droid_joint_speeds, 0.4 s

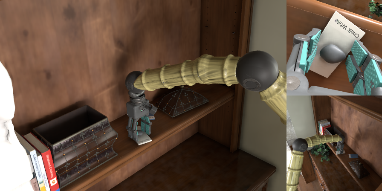R joints 141 -1 -35 81 -155 67 -173, 797 -495 1322, 1 2 -100, 71 71 2, 57. Torso joints 776. Camera 680 649 2121, 7 -87 -48, -100 -5 -6

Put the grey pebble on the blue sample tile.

[0.04, -0.01, -0.04, -0.10, 0.01, 0.16, 0.11, 0.49, 0.000]
